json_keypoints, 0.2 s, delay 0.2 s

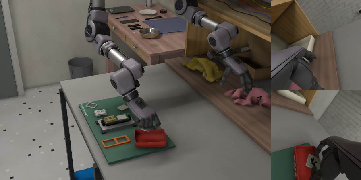R 534 -420 66, 3 1 -100, 99 17 4, 16, tips 15 24 109, 23 66 110, 5 44 63, -12 42 56, -28 39 51. L 643 -2 141, 1 -1 -100, -99 -14 -1, 96, tips 15 12 123, 26 -105 124, 5 -106 125, -16 -106 122, -40 -102 103. Base. Camera 1384 -1251 890, -65 59 -48, 68 74 -1
{"right": {"points": [530.1, -421.6, 186.2, 516.3, -423.1, 65.7, 551.9, -417.0, 67.0], "thumb": [14.9, 24.0, 108.9], "index": [22.6, 66.0, 110.2], "middle": [5.0, 44.3, 62.8], "ring": [-11.7, 41.9, 56.1], "little": [-27.6, 39.3, 50.9]}, "left": {"points": [641.4, -0.3, 260.8, 585.2, -9.6, 140.3, 700.1, 6.3, 141.3], "thumb": [15.0, 12.0, 123.1], "index": [25.9, -105.4, 124.4], "middle": [5.0, -106.2, 125.3], "ring": [-16.1, -106.3, 121.7], "little": [-39.7, -102.0, 103.2]}, "base": [0.0, 0.0, 0.000]}

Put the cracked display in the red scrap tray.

{"right": {"points": [536.0, -420.9, 170.9, 529.6, -421.3, 50.6, 550.3, -417.1, 51.4], "thumb": [15.6, 30.0, 107.2], "index": [21.7, 59.5, 107.6], "middle": [5.0, 44.7, 62.5], "ring": [-11.6, 42.3, 55.8], "little": [-27.4, 39.7, 50.6]}, "left": {"points": [641.2, -0.1, 260.6, 584.8, -9.4, 140.2, 699.7, 6.4, 141.0]}, "base": [0.1, -0.2, 0.000]}
